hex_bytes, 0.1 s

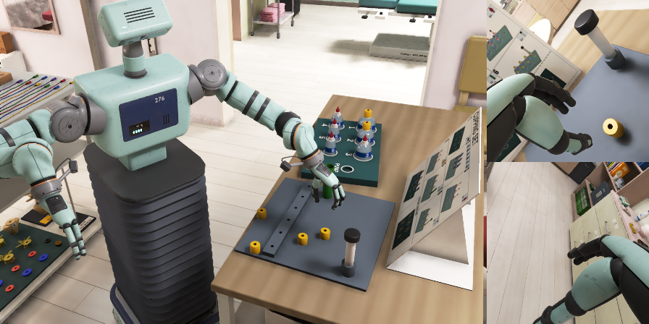R -405 693 791, 0 100 0, 59 0 -81, 81, tips 13 -10 103, 18 89 104, 3 90 105. L 203 797 1045, 0 100 1, -85 0 53, 39, tips 13 -13 105, 20 -65 105, 5 -65 105. Base. Camera 925, -2 53 85, 100 3 0

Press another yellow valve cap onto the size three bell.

8008008008008008000008008008008008008008008008008087F98B6800800800828800800800800800800800800800800800800
